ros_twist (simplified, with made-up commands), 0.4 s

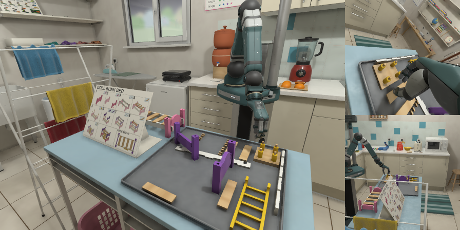R 283 429 95, 4 -1 -100, 43 90 1, 27, tips 15 26 124, 21 68 125, 4 68 125. Base. Camera 850 930 462, -32 -87 -37, -93 36 -4

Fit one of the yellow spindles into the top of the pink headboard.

twist: {linear: {x: -0.028, y: 0.040, z: -0.010}, angular: {x: 0.01, y: 0.03, z: 0.04}}
gripper: {position: 0.027}
thumb: {thumb_x: 0.000, thumb_y: 0.000, thumb_z: 0.000}
index: {index_x: 0.000, index_y: 0.000, index_z: 0.000}
middle: {middle_x: 0.000, middle_y: 0.000, middle_z: 0.000}
cmd_vel: {linear: {x: 0.000, y: 0.000}, angular: {z: 0.000}}
